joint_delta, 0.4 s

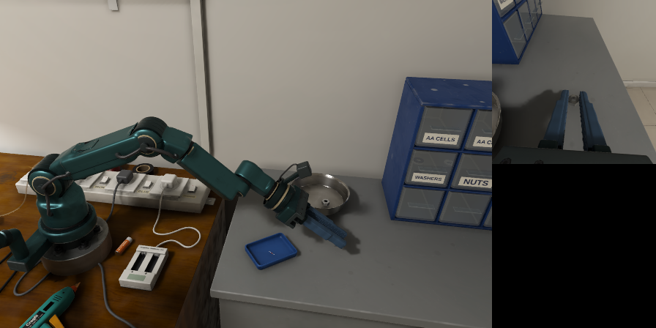R joints -7 60 73 -135 15 -37, 574 55 49, 84 -8 -53, -10 -100 0, 17. Camera 481 -533 579, -15 84 -53, 99 17 0

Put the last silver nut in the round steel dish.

R361481489746533299483
